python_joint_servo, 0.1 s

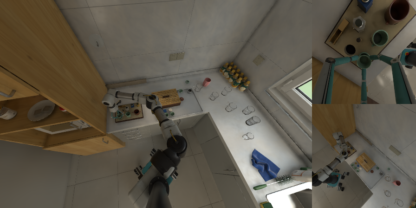R joints 77 27 -76 65 -105 91 61, 647 -112 78, 0 0 -100, -91 42 1, 40, tips 0 -26 199, 23 13 199, -24 13 199. Torso joints 364. Base. Head -46 59. Camera 53 -55 1074, 36 -37 -86, -72 -70 0
arm.servo_j([1.352, 0.468, -1.320, 1.129, -1.829, 1.596, 1.062])
arm.gripper.move(0.040)
arm.move_thumb(0.000, -0.026, 0.199)
arm.move_index(0.023, 0.013, 0.199)
arm.move_middle(-0.024, 0.013, 0.199)
torso.move(0.364)
base.move(0.000, 0.000, 0.000)
head.move(-0.799, 1.026)

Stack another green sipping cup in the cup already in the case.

arm.servo_j([1.342, 0.465, -1.324, 1.123, -1.835, 1.585, 1.061])
arm.gripper.move(0.026)
arm.move_thumb(0.000, -0.017, 0.197)
arm.move_index(0.008, 0.004, 0.194)
arm.move_middle(-0.010, 0.006, 0.195)
